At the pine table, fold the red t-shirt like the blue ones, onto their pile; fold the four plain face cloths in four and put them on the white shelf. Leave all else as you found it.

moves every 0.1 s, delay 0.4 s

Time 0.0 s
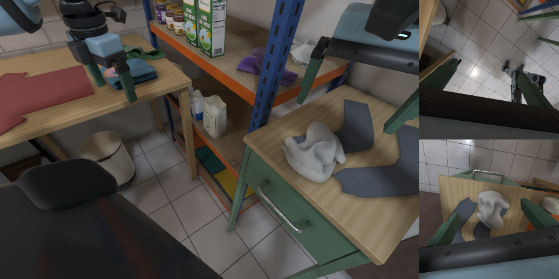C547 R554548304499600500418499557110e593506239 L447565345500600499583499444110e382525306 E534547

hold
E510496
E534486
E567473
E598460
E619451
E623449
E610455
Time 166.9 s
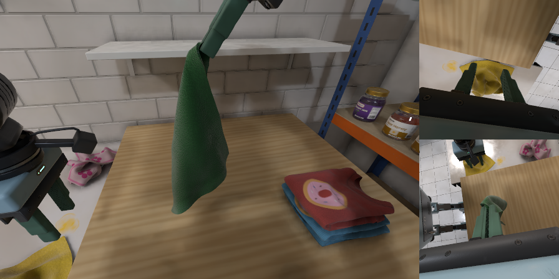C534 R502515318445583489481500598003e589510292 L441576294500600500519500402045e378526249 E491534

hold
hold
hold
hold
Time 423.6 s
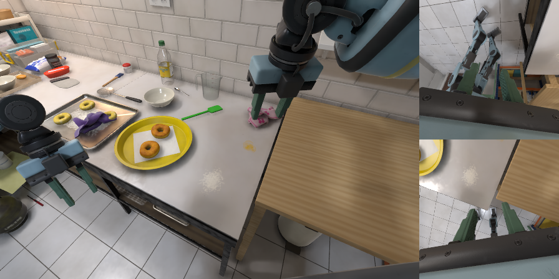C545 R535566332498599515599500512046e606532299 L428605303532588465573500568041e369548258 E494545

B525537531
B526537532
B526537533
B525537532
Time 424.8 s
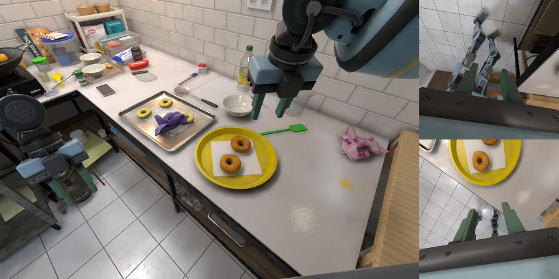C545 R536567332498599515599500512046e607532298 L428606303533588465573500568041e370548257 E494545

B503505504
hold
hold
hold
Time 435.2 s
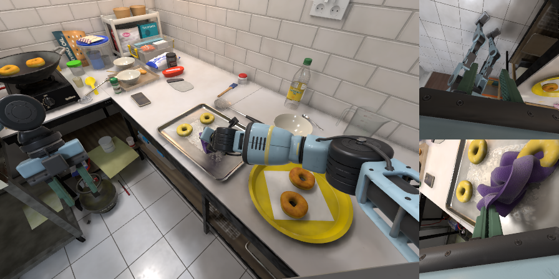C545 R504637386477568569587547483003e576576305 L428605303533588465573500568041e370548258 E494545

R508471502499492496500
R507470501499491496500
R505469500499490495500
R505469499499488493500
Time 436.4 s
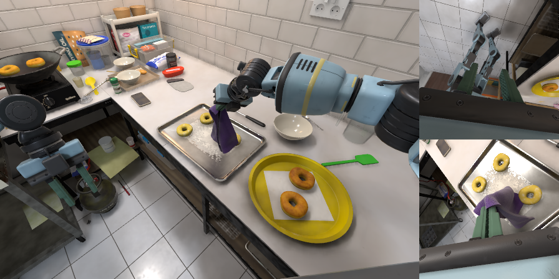C545 R513598387465579551593525525003e589549308 L428606304533588465573500568041e370548258 E494545

R504472493499483492500
R504473491499483492500
R504473489498484491500
R504474487498484491500
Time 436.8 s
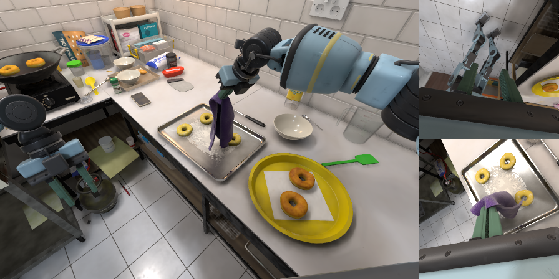C545 R514585384463584540587515547003e589542307 L428606304532588465573500568041e370548258 E494545

R504475486499484492500
R504477485499484492500
R504479484498484492500
R504481484498485492500
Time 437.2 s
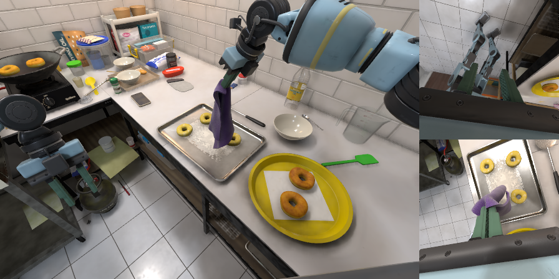C545 R516573380466589529574507567003e586536307 L428606304532588465573500568041e370548258 E494545

R504483483498486493500
R505485483498486493500e498486496
R505486482498486493500
R504487480499487493500
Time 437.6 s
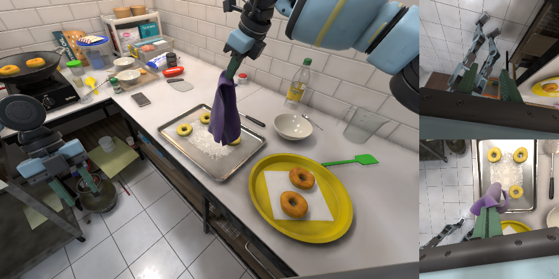C545 R518563373471594519556501583003e584530307 L428606304533588465573500568041e370548258 E494545

R503489478499487493500
R504490477499487494500
R504490476498488494500
R504491475498488494500
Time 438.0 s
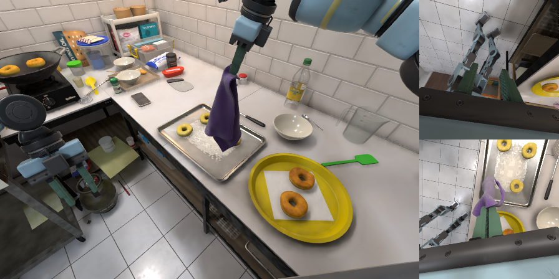C545 R520557367477596512540499592003e583524305 L428606304533588465573500568041e370548258 E494545

R503492475498488494500
R502492475499489495500
R502493474499489495500
R503494473498490495500
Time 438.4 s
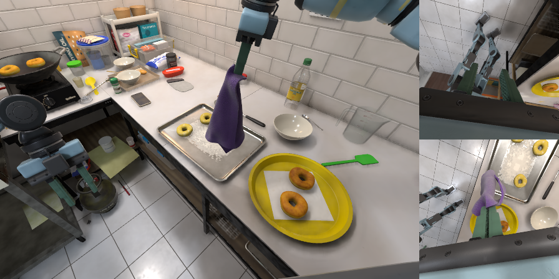C545 R521552355485599506520497598003e584521304 L428606304533588465573500568041e370548258 E494545

R503494473498490494500
R502495474499490494500e504488494
R502496475499490495500e505484491 Le500500501
R502497484e503487493
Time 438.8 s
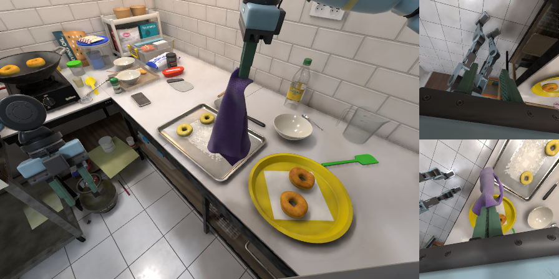C545 R522549344492600502503498600003e587518302 L428606304533588465573500568041e370548258 E494545

R501499494499498499500e502496497
R500499500
hold
hold
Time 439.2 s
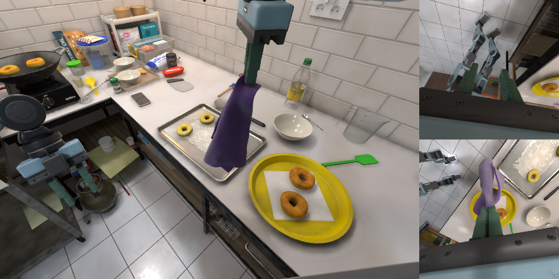C545 R523547334499600501490499599003e589513299 L428606304533588465573500568041e370548258 E494545

hold
hold
hold
hold
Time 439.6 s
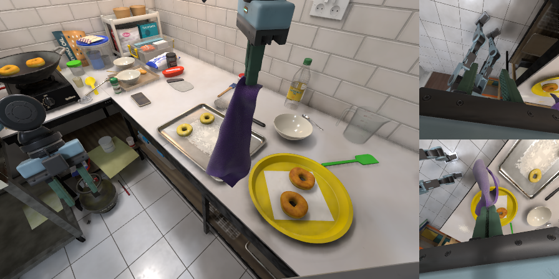C545 R523547333500600500488500599003e589512298 L428606303533588465573500568041e370548258 E494545

hold
hold
hold
hold
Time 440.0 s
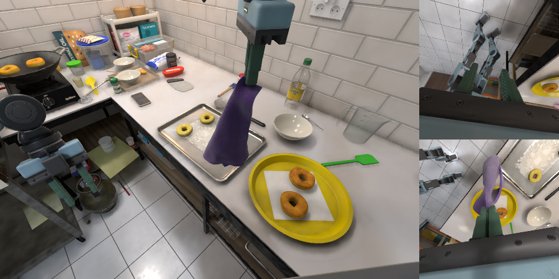C545 R523546333500600500488500599003e589512299 L428605303533588465573500568041e370548258 E494545

hold
hold
hold
hold
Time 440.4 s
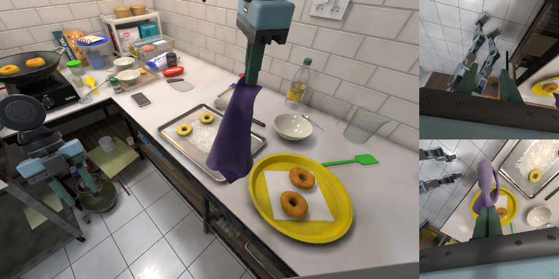C545 R523546333500600500488500599003e589512299 L428605303533588465573500568041e370548258 E494545

hold
hold
hold
hold
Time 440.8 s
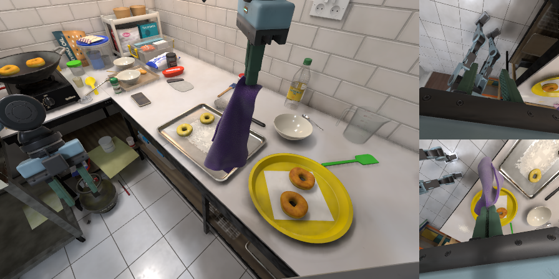C545 R523546333500600500488500599003e589512299 L428605303533588465573500568041e370548258 E494545

hold
hold
hold
hold
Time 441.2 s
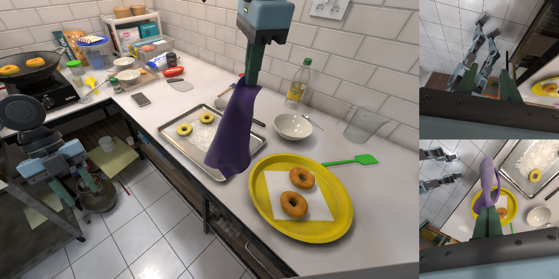C545 R523546333500600500488500599003e589512299 L428605303533588465573500568041e370548258 E494545

hold
hold
hold
hold
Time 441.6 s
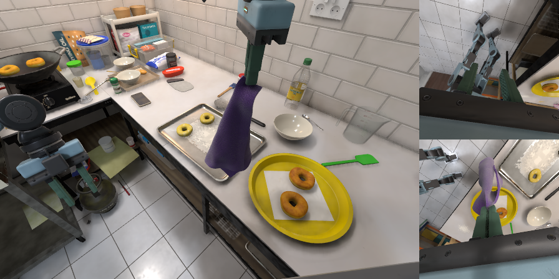C545 R523546333500600500488500599003e589512299 L428605303533588465573500568041e370548258 E494545

hold
hold
hold
hold
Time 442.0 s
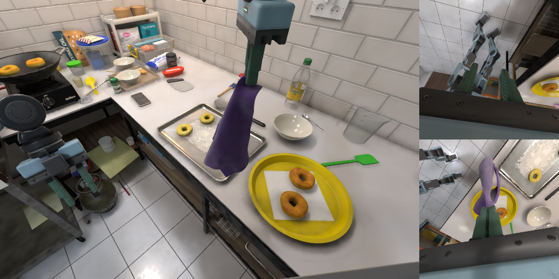C545 R523546333500600500488500599003e589512299 L428605303533588465573500568041e370548258 E494545

hold
hold
hold
hold
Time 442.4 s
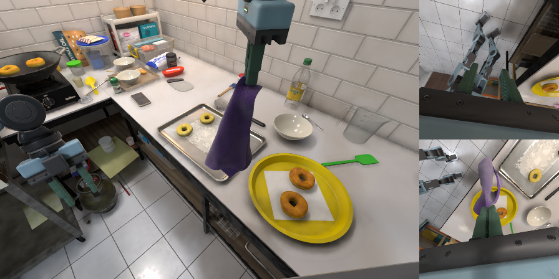C545 R523546333500600500488500599003e589512299 L428605303533588465573500568041e370548258 E494545

hold
hold
hold
hold
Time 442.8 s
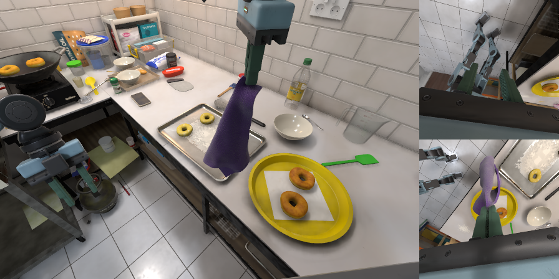C545 R523546333500600500488500599003e589512299 L428605303533588465573500568041e370548258 E494545

hold
hold
hold
hold
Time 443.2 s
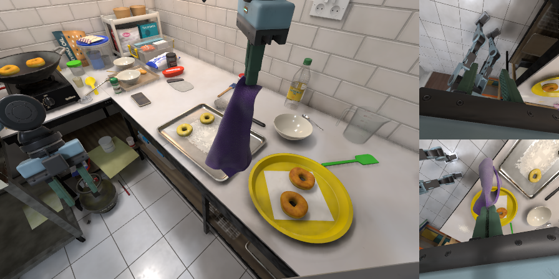C545 R523546333500600500488500599003e589512299 L428605303533588465573500568041e370548258 E494545

hold
hold
hold
B499498498
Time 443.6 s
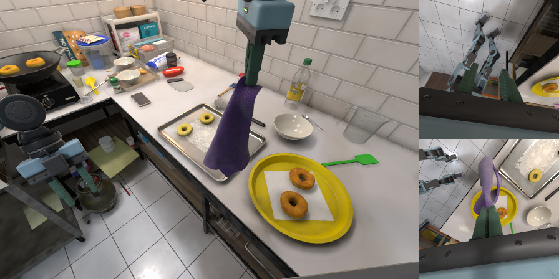C545 R523546333500600500488500599003e589512299 L428605303533588465573500568041e370548258 E494545

B495494493
B490489487
B485483480
B480477473
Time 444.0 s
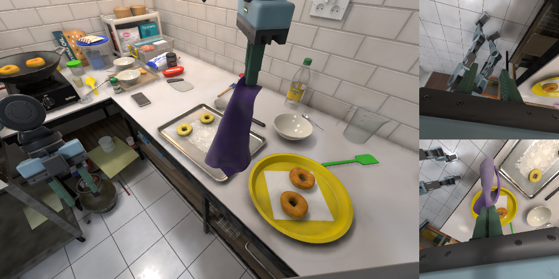C545 R523546333500600500488500599003e589512299 L428605303533588465573500568041e370548258 E494545

B476473467
B473470463
B471467460
B470466459
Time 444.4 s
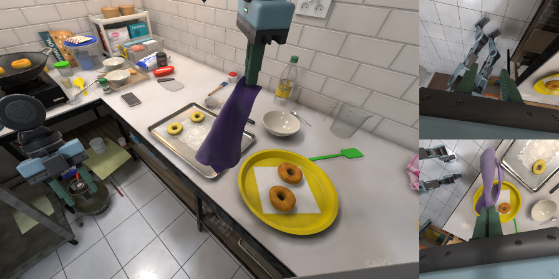C545 R523547333500600500488500599003e587512300 L428606303533588465573500568041e368548257 E494545

B469466458
B470467460
B471468462
B474472465
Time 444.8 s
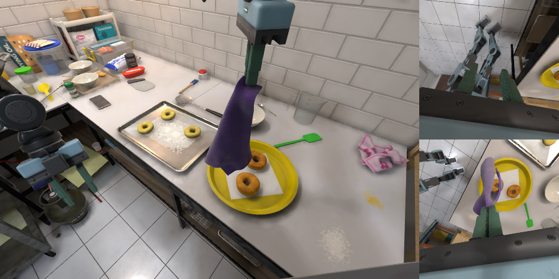C545 R523546333500600500488500599003e586512301 L428606303533588465573500568041e367548257 E494545

B478476469
B483480476
B487485482
B492491489
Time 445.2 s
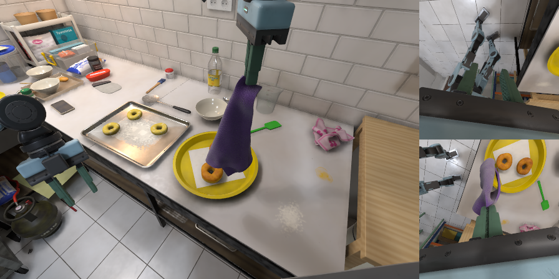C545 R523546333500600500488500599003e586512301 L428605303532588465573500568041e367548257 E494545

hold
B500497498
B500494494
B499489489
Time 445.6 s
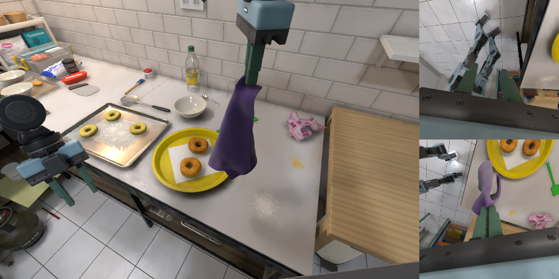C545 R523547333500600500488500599003e588512300 L428605303532588465573501568041e368548258 E494545

B499485485
B498480482
B497477478
B497474475
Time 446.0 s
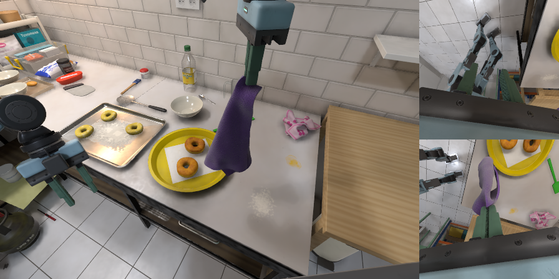C545 R523547333501600500488500599003e590512298 L428606303533588465573500568041e371547258 E494545

B497471472
B497468469
B496466467
B496464466
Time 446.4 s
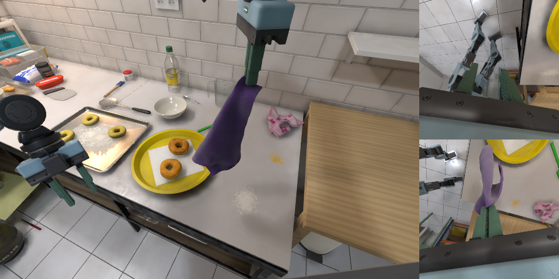C545 R523547333500600500488500599003e587512299 L428606303533588465573500568041e368548256 E494545

B496463465
B496463464
B496463463
B496463463
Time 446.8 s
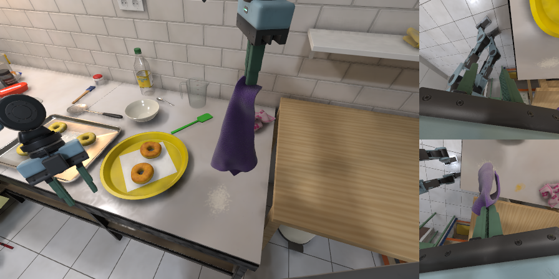C545 R523547333500600500488500599003e586512299 L428606303533588465573500568041e367547256 E494545

B495463464
B496465466
B496467468
B497469470
